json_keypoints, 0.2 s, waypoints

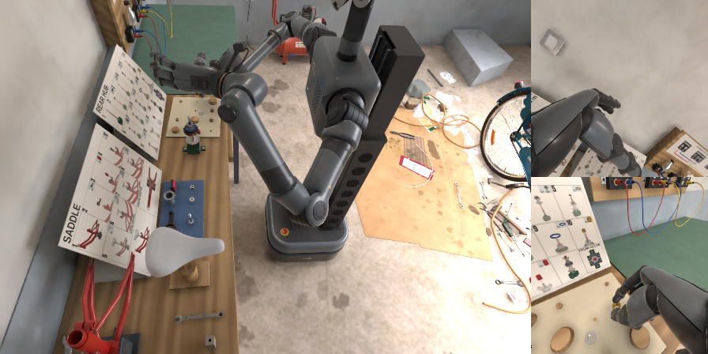R 568 -284 873, 34 45 -83, 65 -75 -15, 1, tips 16 35 124, 25 60 125, 6 45 65, -13 41 58. L 548 169 1322, 39 -91 -16, -92 -38 -9, 96, tips 17 13 122, 29 -106 123, 6 -107 125, -18 -107 121. Base. Camera 404 876 1754, -9 -60 -79, -100 6 7
{"right": {"points": [528.1, -337.7, 972.6, 561.4, -275.5, 874.9, 575.2, -291.5, 871.8], "thumb": [16.0, 34.7, 123.7], "index": [24.7, 60.0, 124.9], "middle": [5.6, 45.0, 64.6], "ring": [-13.4, 41.3, 57.6]}, "left": {"points": [501.5, 278.1, 1340.9, 494.4, 147.2, 1316.8, 601.4, 191.0, 1326.6], "thumb": [16.8, 12.6, 122.0], "index": [29.1, -106.0, 123.5], "middle": [5.6, -106.9, 124.6], "ring": [-18.0, -107.0, 121.0]}, "base": [0.0, 0.0, 0.000]}

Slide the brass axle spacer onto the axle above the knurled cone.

{"right": {"points": [531.1, -255.7, 1020.3, 566.6, -194.1, 923.1, 579.2, -209.3, 920.1], "thumb": [17.6, 41.4, 121.3], "index": [24.7, 53.5, 122.6], "middle": [5.6, 45.0, 64.5], "ring": [-13.4, 43.0, 56.7]}, "left": {"points": [501.4, 277.4, 1340.4, 494.6, 146.4, 1316.7, 601.5, 190.5, 1326.2]}, "base": [0.0, 0.0, 0.001]}
